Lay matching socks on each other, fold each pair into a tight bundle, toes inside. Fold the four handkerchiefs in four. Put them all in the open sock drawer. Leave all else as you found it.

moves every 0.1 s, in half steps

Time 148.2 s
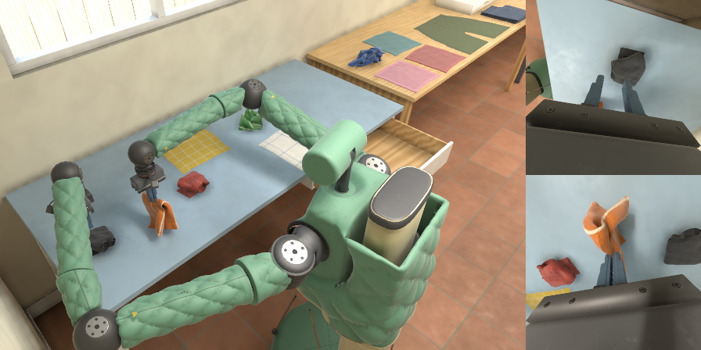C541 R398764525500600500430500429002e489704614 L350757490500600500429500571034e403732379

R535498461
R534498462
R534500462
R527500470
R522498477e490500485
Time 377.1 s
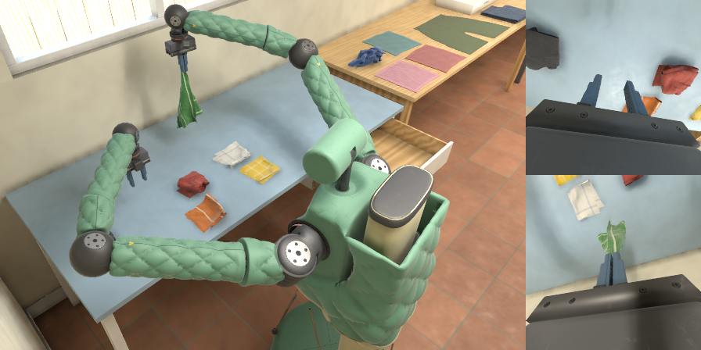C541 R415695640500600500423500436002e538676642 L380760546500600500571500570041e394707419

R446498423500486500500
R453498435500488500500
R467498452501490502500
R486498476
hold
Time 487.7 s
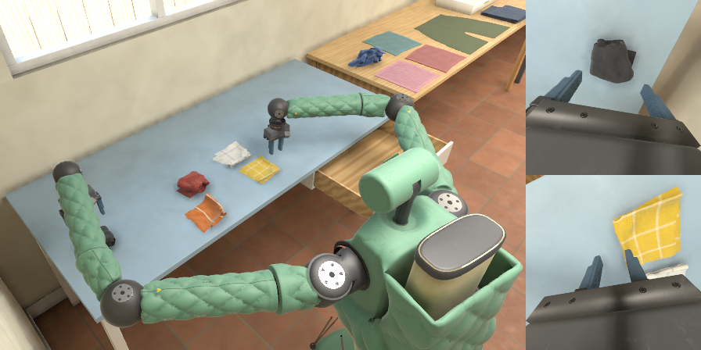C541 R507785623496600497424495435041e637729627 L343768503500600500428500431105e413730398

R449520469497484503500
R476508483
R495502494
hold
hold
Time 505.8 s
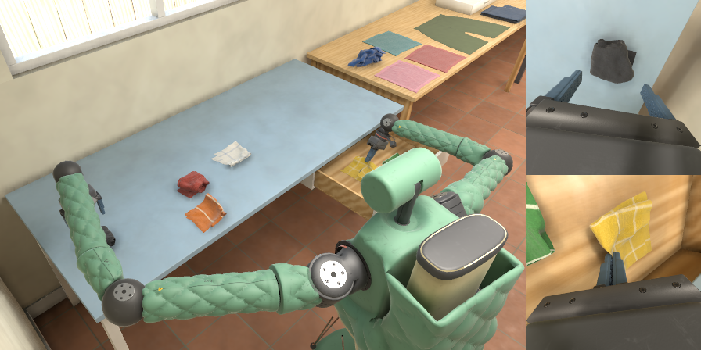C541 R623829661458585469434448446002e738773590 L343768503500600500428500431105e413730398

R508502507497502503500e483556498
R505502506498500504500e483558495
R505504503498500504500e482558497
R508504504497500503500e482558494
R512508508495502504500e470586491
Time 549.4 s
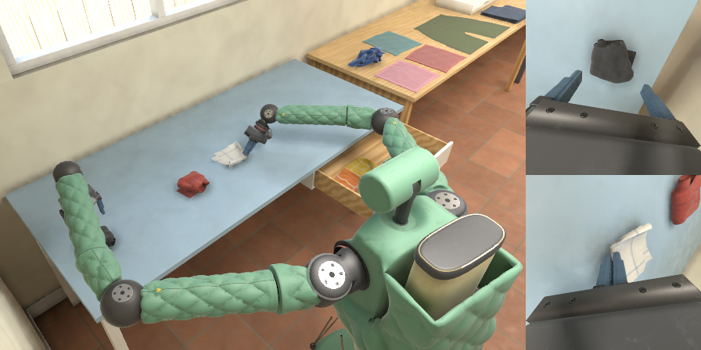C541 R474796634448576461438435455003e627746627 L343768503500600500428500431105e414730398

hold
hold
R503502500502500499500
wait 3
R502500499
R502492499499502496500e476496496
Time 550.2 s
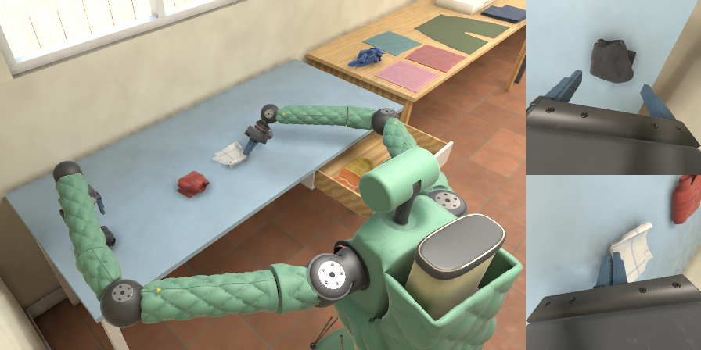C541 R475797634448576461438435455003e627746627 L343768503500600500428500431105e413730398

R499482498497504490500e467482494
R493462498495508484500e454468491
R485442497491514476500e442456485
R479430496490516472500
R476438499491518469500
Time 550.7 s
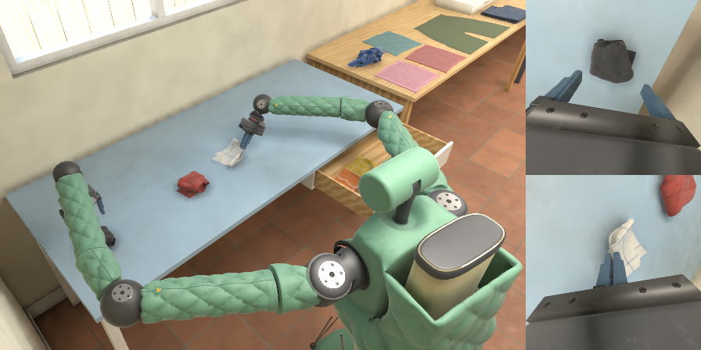C541 R472787634457582461425444465003e619735625 L343768503500600500428500430105e414729398

R472442497491520469500
R470440498492520468500
R473438499492520468500
R480436498492520468500
R490438500490524472500e420468464
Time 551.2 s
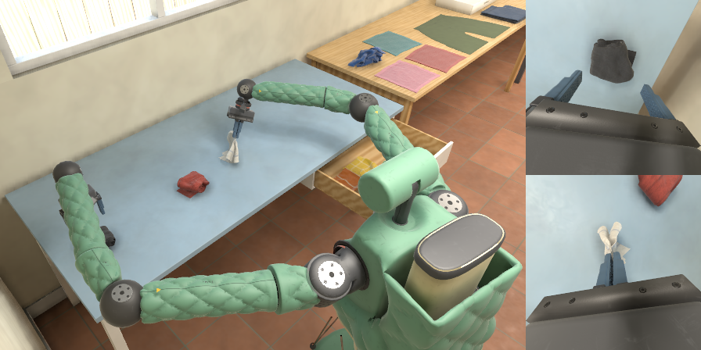C541 R464771634476588459406468486003e600722618 L343768503500600500428500431105e414730398

R497444503488528479500e445478473
R502444506487532484500e461482480
R505448506486532486500
R508446509486532486500
R507446512486534486500
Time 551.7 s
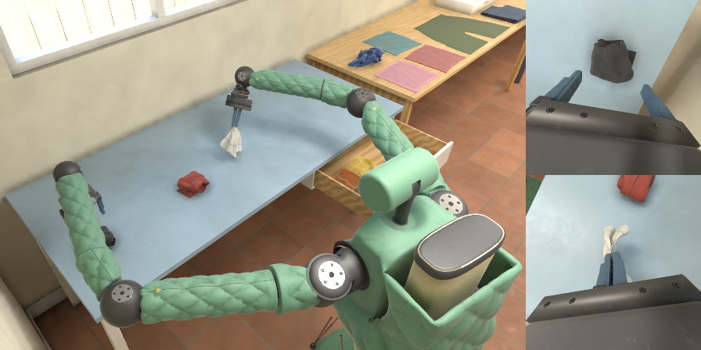C541 R464757636477586455403483516003e596715614 L343768503500600500428500431105e414730398

R510452512489534486500
R512456511489534486500
R513462513488534489500
R514472514489534493500
R517480517493536498500
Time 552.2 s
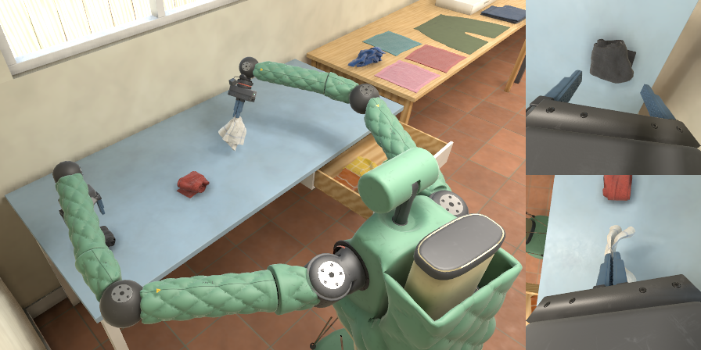C541 R466749639473584454410494543003e598710614 L343768503500600500428500431105e414730398

R522484518496538501500e532492511
R529482520496538501500e542490510
R536482522494540502500e547492514
R540484524494540502500e551492513
R544486526497538503500
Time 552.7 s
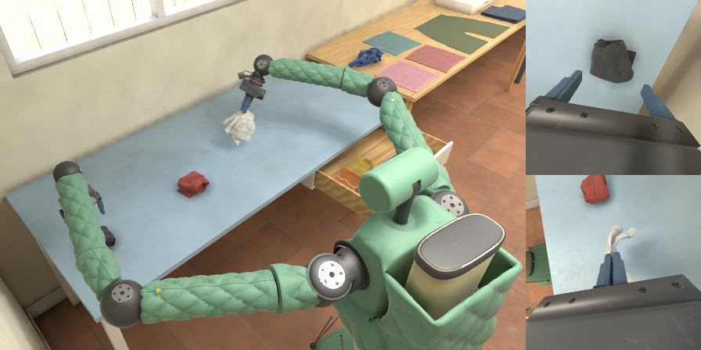C541 R474745645456582463432496573003e615705618 L343768503500600500428500430105e414730398

R548488528497538503500
R551488528496538501500
R551488528496538501500
R550490527496538501500
R553490527496538501500e547480498
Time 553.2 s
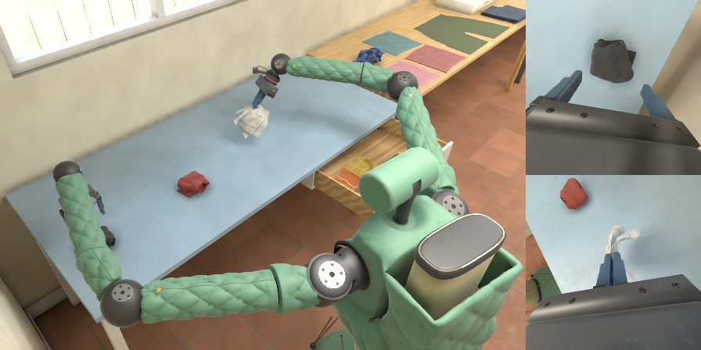C541 R486743653445580478461499592003e634700619 L343768503500600500428500431105e414730398

R553492527496538501500
R549492525498538501500
R547496524498538501500
R547498524500540500500
R549498522500538500500
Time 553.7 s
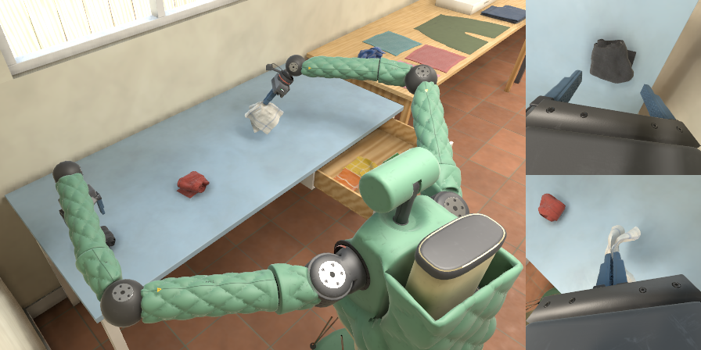C541 R498743659440580496494500600003e649691616 L343768503500600500428500430105e413730398

R550496521500538500500e525458480
R552496520500538500500
R552494520500540500500e518460478
R552496520500540500500e517478486
R553498521500540500500e518486491
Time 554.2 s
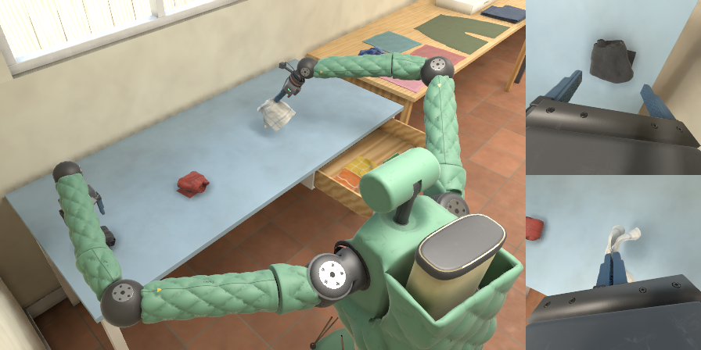C541 R511743664442580517528501596003e660680610 L343768503500600500428500430105e413730398

R555498520499538498500e518492493
R555498517499538498500e515492493
R554498516502538499500e513494494
R548496512502536499500e510498497
R539498510500528500500e506502501
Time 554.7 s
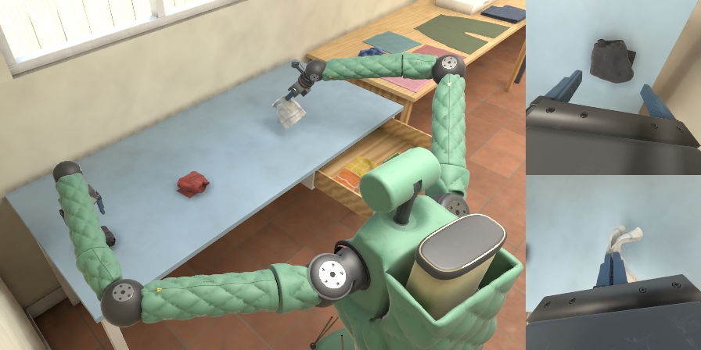C541 R523743669451580534557500582003e668677607 L343768503500600500428500430105e413730398

R526496507500518500500e497504503
R513498503500508500500
hold
hold
hold
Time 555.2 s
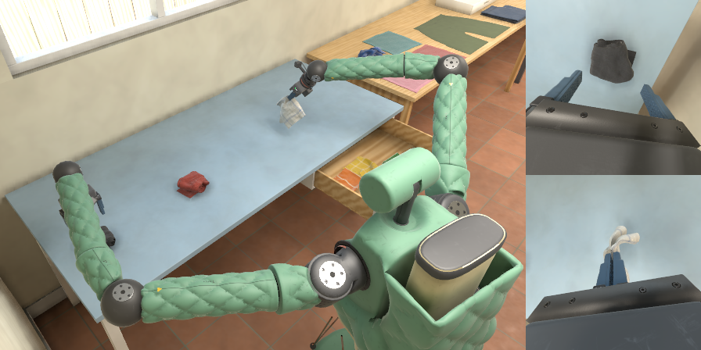C541 R525743669453580537562500579003e670676606 L343768503500600500428500431105e413730398

hold
hold
R503496497
hold
hold
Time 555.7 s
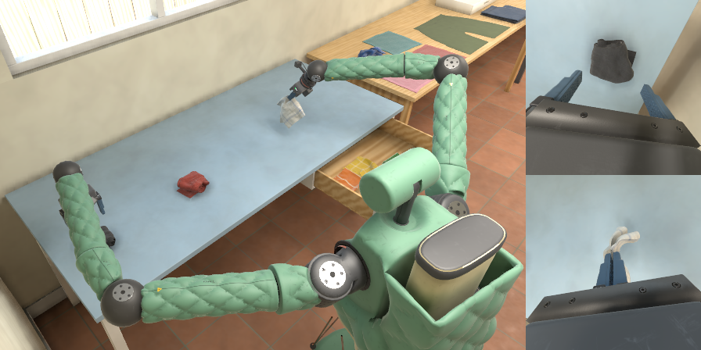C541 R525742669453580537562500579003e670676606 L343768503500600500428500431105e413730398

hold
hold
hold
hold
hold
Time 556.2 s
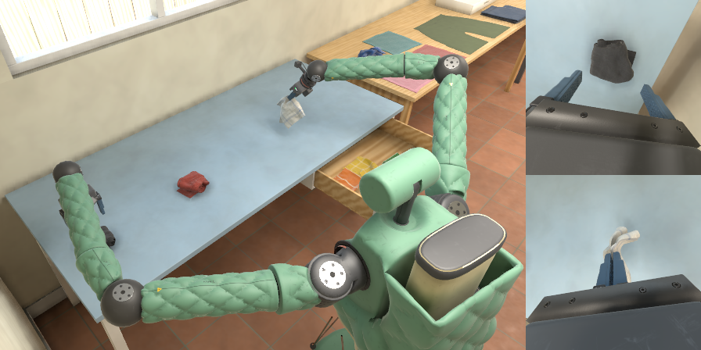C541 R525742669453580537562500579003e670676606 L343768503500600500428500431105e413730398

hold
hold
hold
hold
hold
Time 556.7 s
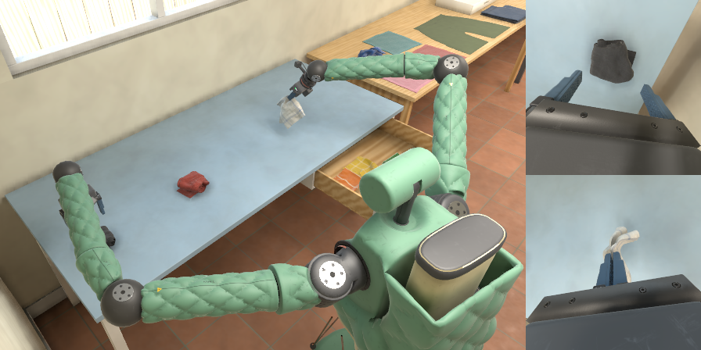C541 R525742669453580537562500579003e670676606 L343768503500600500428500431105e413730398

hold
hold
hold
R497498493500494500500e487522516
R487498487500484500500e490540526
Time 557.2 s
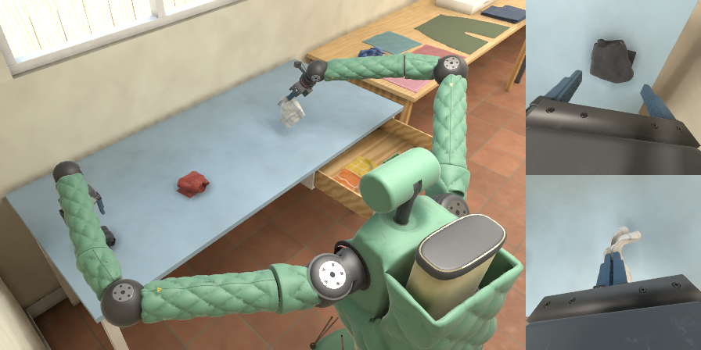C541 R524742668452580536559500580003e670677607 L343768503500600500428500431105e413730398

R478500482500474500500e489558534
R470498478501466502500
R467500475501462502500
R462496472498460501500
R462498472498462501500
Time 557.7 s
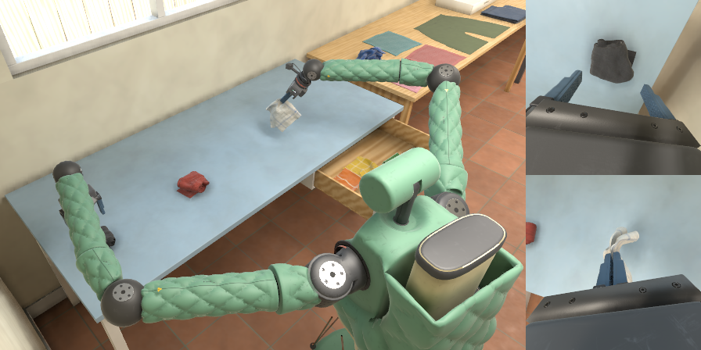C541 R517743663444580521535500594003e669689613 L343768503500600500428500431105e413730398

R462500472498462501500
R462500472500462500500
R460500473501462502500
R460500473501460502500
R463500473498462501500e442540521
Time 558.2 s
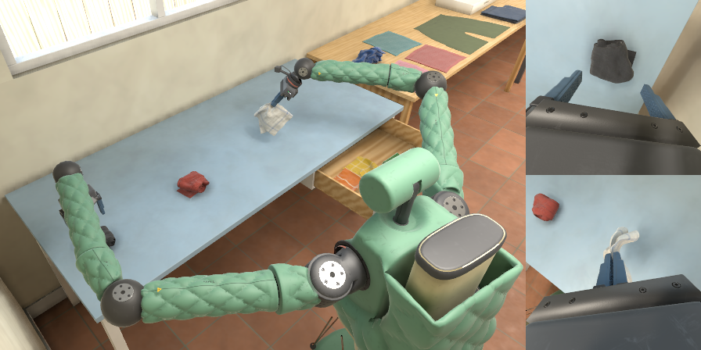C541 R506744657440580501501500600003e661699619 L343768503500600500428500431105e413730398

R461500475498462501500e435536519
R461498475500462500500
R460500476500462500500
R457500475500460500500
R458502477501462502500
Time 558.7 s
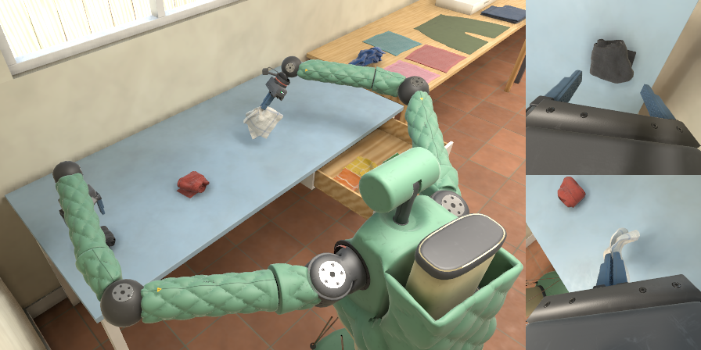C541 R493744650444580478464500593003e647707622 L343768503500600500428500431105e413730398

R458502477501462502500
R458500477498462501500
R458500477498460501500
R461502477500462500500
R464502478500462500500e402522489
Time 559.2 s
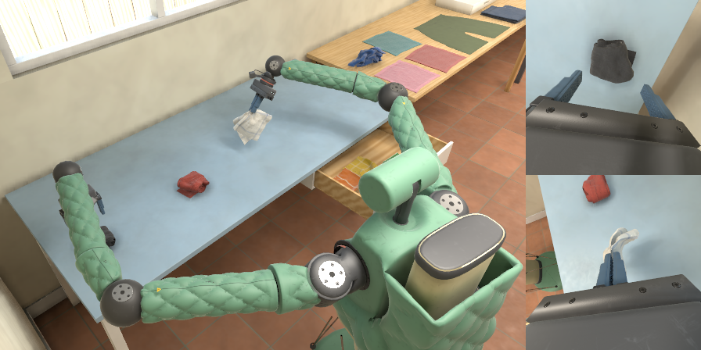C541 R482746644454580460435500576003e628714623 L343768503500600500428500431105e413730398

R469500481500462500500
R472500481501462502500
R468500477501462502500
R465504472500462500500
R458502467500462500500
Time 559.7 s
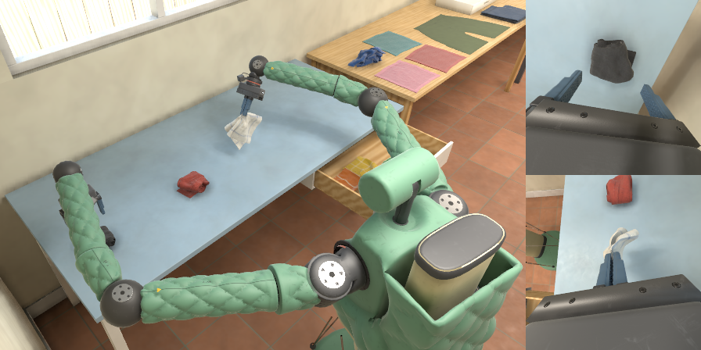C541 R473747639470579447413500550003e609717619 L343768503500600500428500430105e414730398

R461506467500462500500e385508459
R474514474500466500500
R492524483502472499500
R508536491500484500500
R515536496
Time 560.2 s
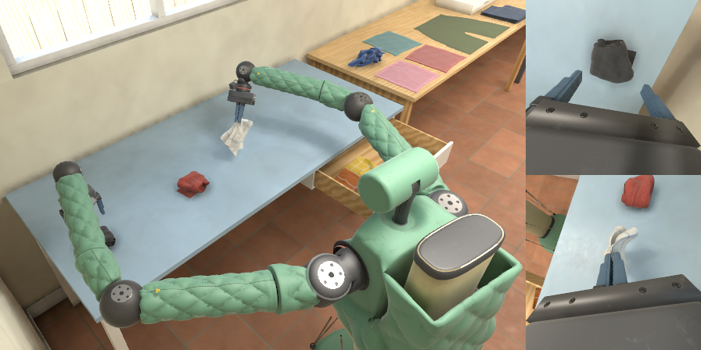C541 R468753634483580442404500528003e594719615 L343768503500600500428500431105e414729398

R514524499
hold
hold
hold
hold
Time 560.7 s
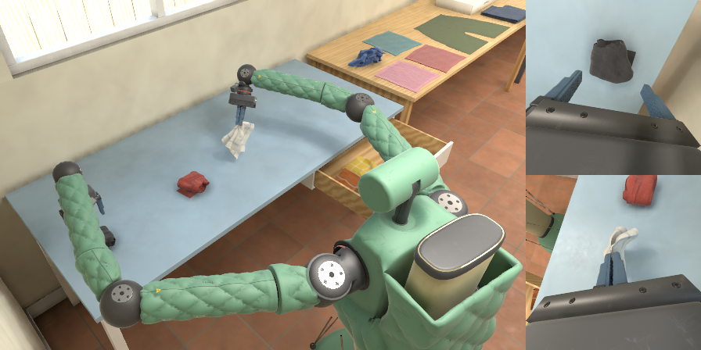C541 R469755634483580442404500528003e596721616 L343768503500600500428500430105e414729397

hold
hold
R515502496501498502500
R527508491503498503500
R540516489502500506500
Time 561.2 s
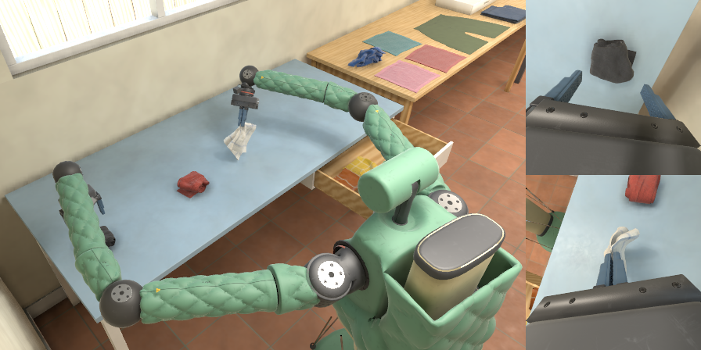C541 R472757633482580443404499528003e599721617 L343768503500600500428500431105e414729398

R550520485501500507500
R554526485502500512500e560518524
R553528486503500513500e563520521
R553530486503500513500
R553532486503498513500
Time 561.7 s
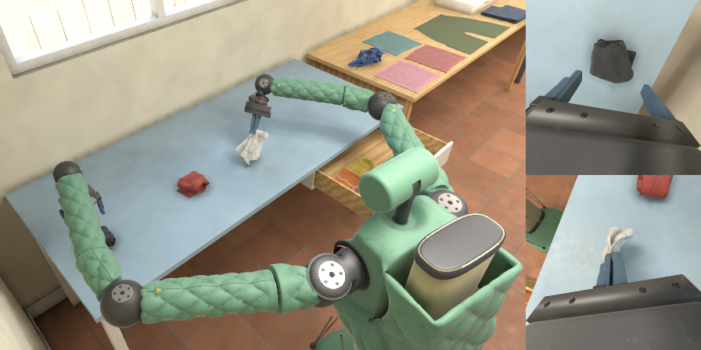C541 R484764630475579445405490528003e620724624 L343768503500600500428500430105e414730398

R550532485507496515500
R547532485511494517500
R546534486514492517500
R547538488514492517500
R545538489514492517500
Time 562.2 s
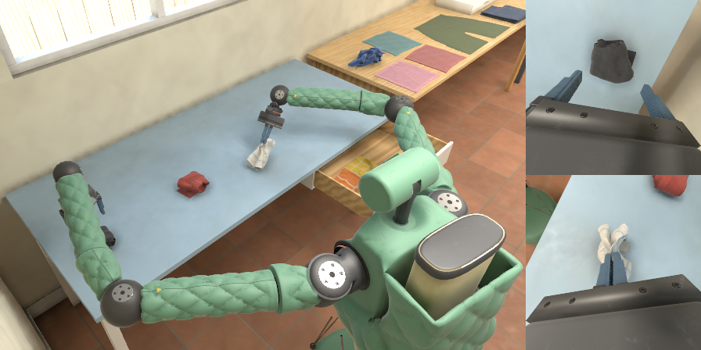C541 R496775626465580452406472520003e639730627 L343768503500600500428500431105e413730398

R547538488517490517500e555522504
R546538486521488519500
R543536486522488521500
R543538486523486522500
R542536489523486522500
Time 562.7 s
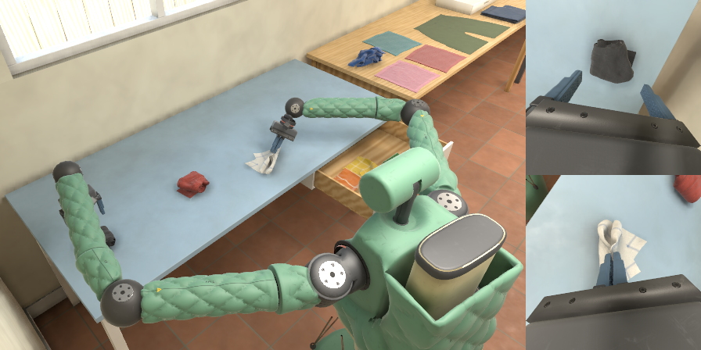C541 R507785623455581463412453503003e656736628 L343768503500600500428500431105e413730398

R542534489523486522500
R541534490522486524500
R540534489520486525500
R540532489520488525500e558532492
R532524489516490520500
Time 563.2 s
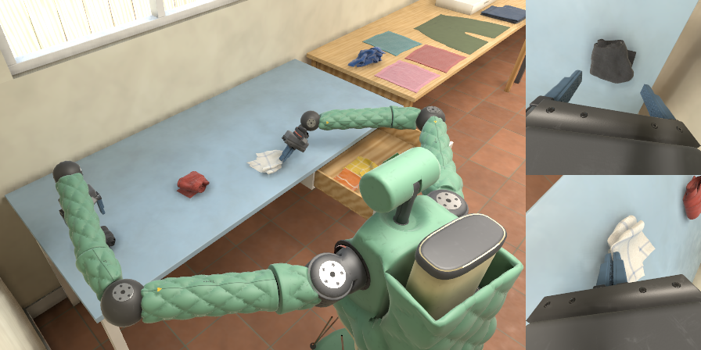C541 R517794620442577472424437483003e673743626 L343768503500600500428500431105e413729398

R525516493513492516500
R512508496506496508500
hold
hold
hold
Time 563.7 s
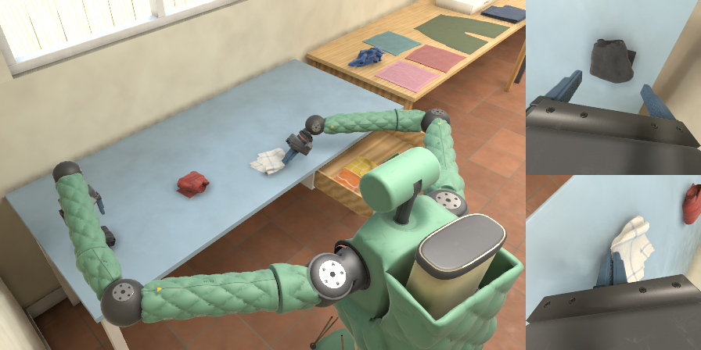C541 R519796619439575474428434479003e678745625 L343768503500600500428500431105e413729398

R499492498501500502517
R495488497
R495490497
hold
hold
hold
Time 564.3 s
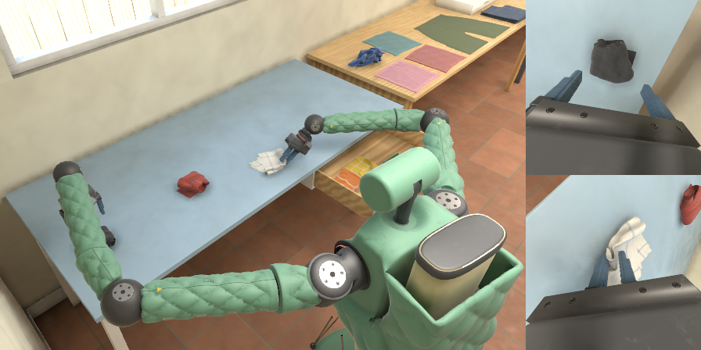C541 R518795619439575474428434479020e678745625 L343768503500600500428500431105e413729398

R517486502
R531474506502500499503
R533458515504500492500
R523448522509500485507
R507446528514500476500e457444507
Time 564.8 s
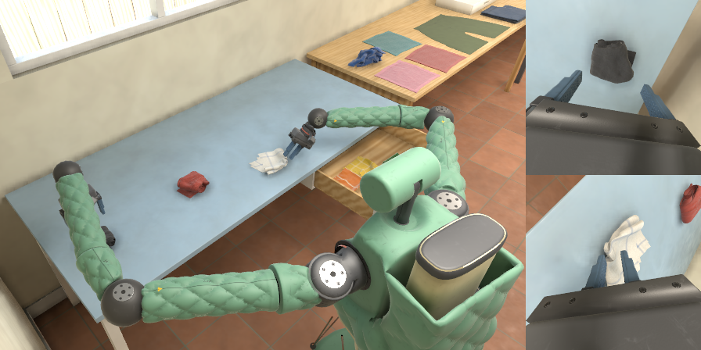C541 R523788622443579477425438477027e680741624 L343767503500600500428500430105e413729398

R494452531519500469504e435432509
R481464531519500467500e415434509
R475474536518502465500e401440508
R461488534515502465500
R445498534514502463504
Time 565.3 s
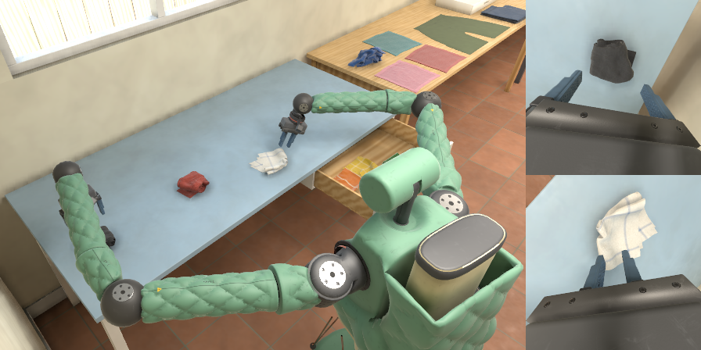C541 R517780631468594490411467470031e661724626 L343768503500600500428500430105e413730398

R431506530512502467500
R422508527510504471500
R419512524508504475500
R422514522507502477500e353492480
R434512517506502482500
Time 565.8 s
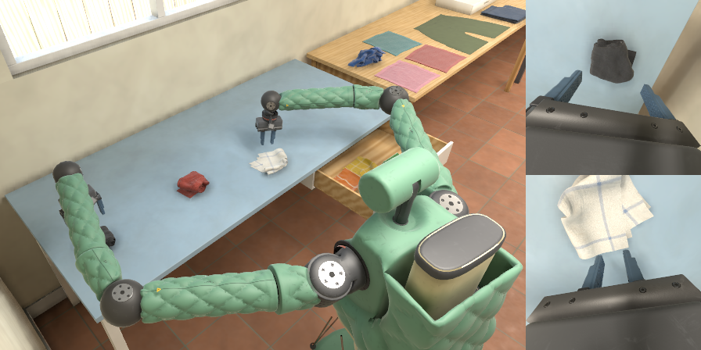C541 R498783638494600497405493471035e627718624 L343768503500600500428500431105e413730398

R453508512506500488503
R479504506503500495500
R494500502
hold
hold
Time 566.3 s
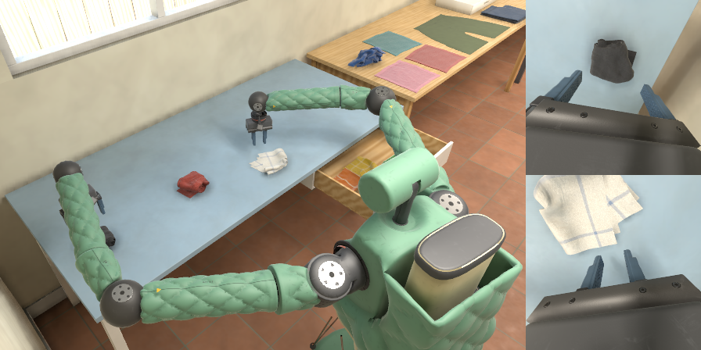C541 R491785640500600499404500471038e617717622 L343768503500600500428500431105e414730398

hold
hold
hold
hold
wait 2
R506506498500502500500
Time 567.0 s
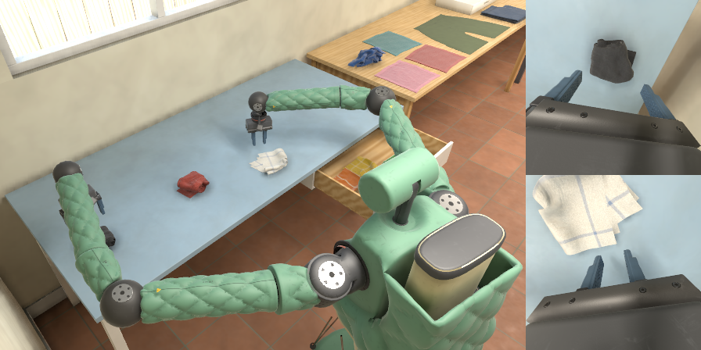C541 R491785640500600500404499471038e617717622 L343768503500600500428500431105e413730398

R509518498
R512530496500502500500
R513538494500504500500
R511542494
R507542497500504500500
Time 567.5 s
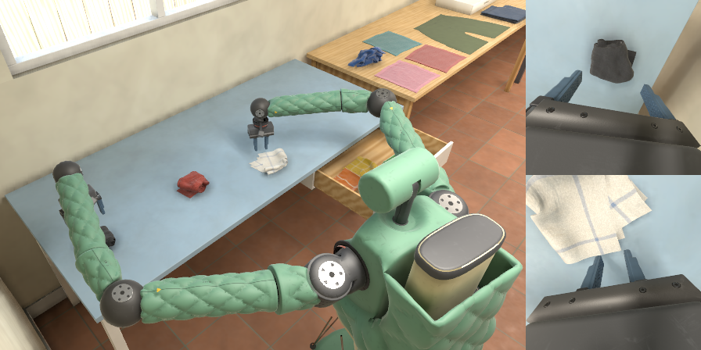C541 R493792639500600500404500473038e619721623 L343768503500600500428500431105e413730398

R503534497
R504524499
R503510497
hold
hold
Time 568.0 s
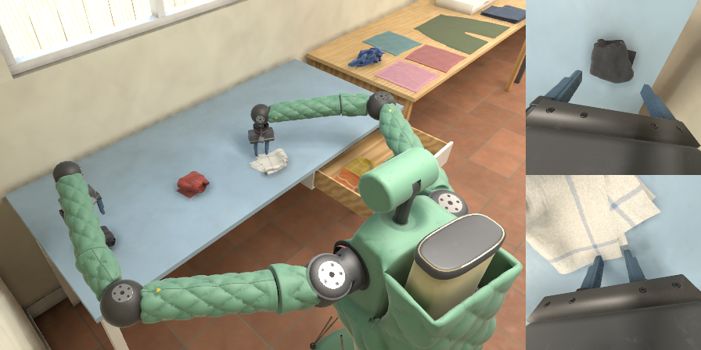C541 R493799638500600499403500475038e618724623 L343768503500600500428500431105e413730398

hold
R503498500
R503502500
R503504500
R502504499
R502506499
